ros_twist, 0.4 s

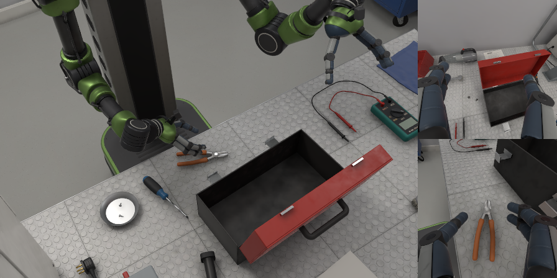R 383 -7 100, 34 74 -58, 94 -31 15, 70, tips 0 -44 146, 12 43 147, -12 43 147. L 673 292 483, 80 -17 -57, -23 -97 -4, 126, tips 0 75 145, 12 -74 147, -12 -74 147. Camera 1177 -381 1251, -54 28 -80, 51 86 -4

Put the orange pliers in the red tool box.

right_twist: {linear: {x: -0.001, y: 0.002, z: -0.060}, angular: {x: 0.00, y: 0.00, z: 0.00}}
right_gripper: {position: 0.070}
right_thumb: {thumb_x: 0.000, thumb_y: 0.000, thumb_z: 0.000}
right_index: {index_x: 0.000, index_y: 0.000, index_z: 0.000}
right_middle: {middle_x: 0.000, middle_y: 0.000, middle_z: 0.000}
left_twist: {linear: {x: 0.000, y: 0.000, z: -0.001}, angular: {x: 0.00, y: 0.00, z: 0.00}}
left_gripper: {position: 0.126}
left_thumb: {thumb_x: 0.000, thumb_y: 0.000, thumb_z: 0.000}
left_index: {index_x: 0.000, index_y: 0.000, index_z: 0.000}
left_middle: {middle_x: 0.000, middle_y: 0.000, middle_z: 0.000}
